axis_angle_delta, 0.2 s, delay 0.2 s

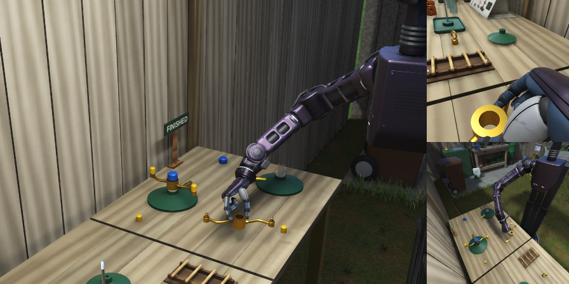R 447 0 78, -36 49 -80, 81 59 0, 22, tips 12 15 104, 14 61 105, 5 38 53, -8 35 48, -18 34 44. Base. Camera 185 1286 849, 24 -89 -38, -96 -27 3

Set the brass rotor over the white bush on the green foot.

position: -0.8 -4.3 4.5; rotation: 0.07 0.06 -1.00 11.9; gripper: 0.6; thumb: 0.3 2.3 -0.6; index: 0.2 -2.3 -0.7; middle: 0.0 0.0 0.0; ring: 0.0 0.0 0.0; little: 0.0 0.0 0.0
base: 0.0 0.0 0.0
